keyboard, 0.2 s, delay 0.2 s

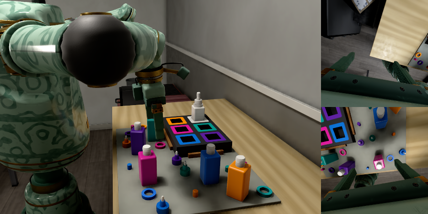R -21 269 643, 6 99 8, 23 6 -97, 110. L -158 196 1328, 1 100 0, 24 0 -97, 110. Base. Camera 449, -1 33 94, 100 2 0

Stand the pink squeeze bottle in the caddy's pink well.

R> a4 r1 s3 k1 q1 j1
